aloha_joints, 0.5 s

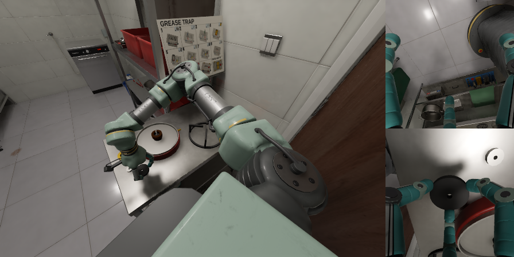R joints 97 27 -115 112 -116 80 -81, 436 -105 66, 0 -1 -100, 80 -59 0, 54, tips 0 -35 146, 30 17 147, -30 17 147. L joints 105 64 -85 117 -122 130 -83, 404 332 270, 0 0 -100, 0 -100 0, 142, tips 0 82 147, 71 -41 147, -71 -41 147. Torso joints 360. Base. Head -47 45. Camera 82 -58 598, 49 -52 -70, -73 -69 0
[1.839, 1.119, -1.484, 2.034, -2.138, 2.271, -1.442, 1.00, 0.000, 0.082, 0.147, 0.071, -0.041, 0.147, -0.071, -0.041, 0.147, 1.693, 0.469, -2.010, 1.962, -2.020, 1.394, -1.421, 0.38, 0.000, -0.035, 0.146, 0.030, 0.017, 0.147, -0.030, 0.017, 0.147, 0.360, 0.000, 0.000, 0.000, -0.814, 0.779]

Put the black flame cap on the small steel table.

[1.839, 1.119, -1.484, 2.035, -2.138, 2.270, -1.441, 1.00, 0.000, 0.082, 0.147, 0.071, -0.041, 0.147, -0.071, -0.041, 0.147, 1.581, 0.408, -2.042, 1.943, -2.131, 1.336, -1.314, 0.28, 0.000, -0.032, 0.145, 0.026, 0.014, 0.146, -0.026, 0.014, 0.146, 0.361, 0.000, 0.000, 0.000, -0.812, 0.779]
